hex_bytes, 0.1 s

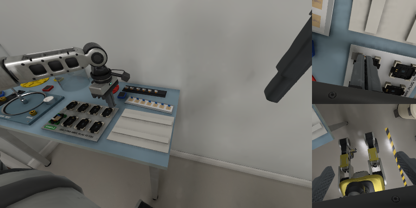R 184 74 81, 0 100 0, 91 0 -42, 110. L -191 348 384, 0 100 0, -23 0 -97, 2. Base. Head 25 42. Camera 408, 0 67 74, 100 0 0

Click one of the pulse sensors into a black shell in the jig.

800800800800800800000793869848800800800FF8800800800800800
